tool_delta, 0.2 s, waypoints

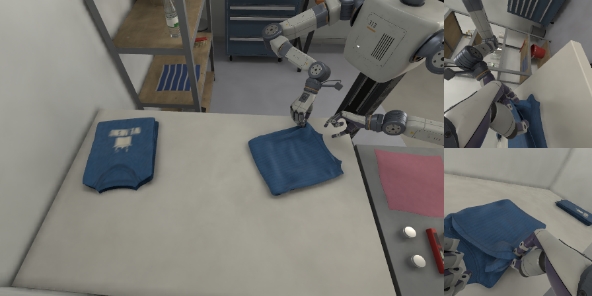R 344 780 625, 16 95 -27, -79 -4 -61, 1, tips 17 36 125, 22 52 126, 8 51 126, -13 47 122, -28 49 109. L 454 777 583, -62 77 -12, 42 20 -88, 25, tips 15 -19 124, 15 -75 125, 6 -43 74, -10 -40 66, -22 -39 59. Base. Camera 1641, -2 84 54, 100 2 0

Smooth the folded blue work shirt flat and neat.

R500500500500500500499t503542477i496475488m497487493r500500500l500500500 L501498501500500500501t500500500i500500500m500500501r500500500l500501501
